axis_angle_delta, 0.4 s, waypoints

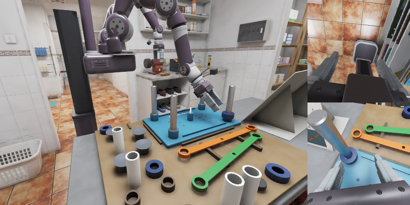R 414 -450 961, 36 -59 -72, -85 -52 -1, 72. L 438 181 1137, 0 0 -100, 0 -100 0, 94. Base. Camera -108 -884 1192, 40 86 -32, 90 -43 -2

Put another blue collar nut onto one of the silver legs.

right position: -11.9 -10.7 -2.2; rotation: -0.03 0.05 -1.00 11.9
left position: 0.0 -0.1 0.0; rotation: 0.15 -0.99 0.03 0.1
base: 0.0 0.0 0.0
